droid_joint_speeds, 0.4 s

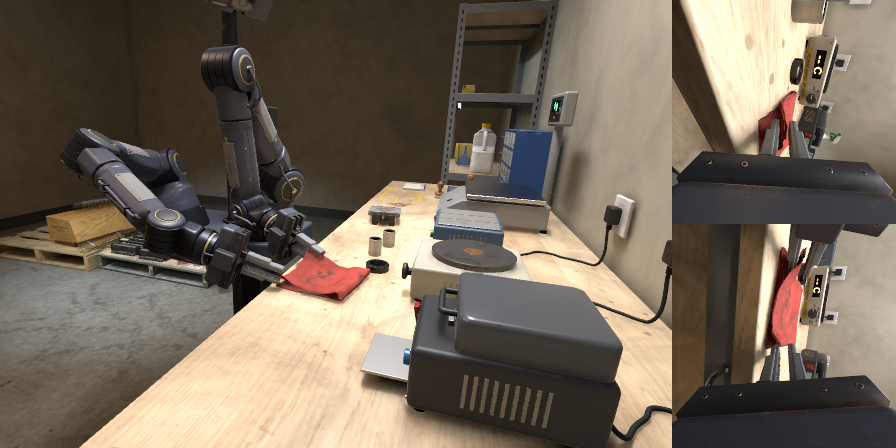R joints -19 83 37 64 29 31 -21, 423 367 31, -23 92 -32, -21 28 94, 11. L joints -27 44 -34 148 -108 71 101, 294 403 29, 27 91 -32, 4 32 95, 13. Torso joints 496. Camera 1036 672 321, -92 -28 -27, -30 95 3

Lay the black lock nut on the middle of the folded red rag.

[0.03, -0.01, -0.02, -0.03, -0.01, 0.07, 0.00, 0.90, -0.11, 0.03, 0.12, 0.02, 0.27, 0.02, 0.00, 0.90, 0.000]
